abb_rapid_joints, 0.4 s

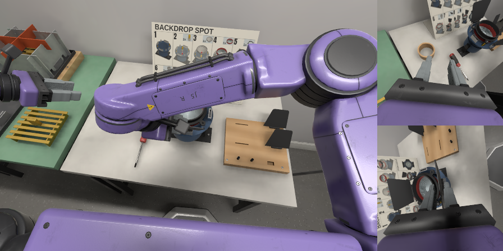R joints 112 -6 82 100 42 138 148, 370 47 992, 35 -45 -82, -90 6 -42, 22. L joints 79 109 102 120 111 58 -61, 454 382 1012, 55 -53 -65, -69 -72 0, 42. Torso joints 714. Base. Head 4 59. Camera 118 5 1415, 51 4 -86, 8 -100 0
T_ROB_R: MoveAbsJ [111.8,-6.3,81.6,99.6,42.2,137.9,148.5], vmax, fine, tool0;
T_ROB_R: g_MoveTo 22.1;
T_ROB_L: MoveAbsJ [78.7,109.1,102.1,120.1,111.3,57.7,-60.7], vmax, fine, tool0;
T_ROB_L: g_MoveTo 41.5;
Set_torso [714.4];
Set_base [0.0,0.0,0.0];
Set_head [4.5,58.9];

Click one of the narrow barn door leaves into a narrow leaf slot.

T_ROB_R: MoveAbsJ [117.7,2.6,84.2,98.0,49.7,140.7,134.0], vmax, fine, tool0;
T_ROB_L: MoveAbsJ [78.6,109.0,102.2,120.2,111.1,57.7,-60.4], vmax, fine, tool0;
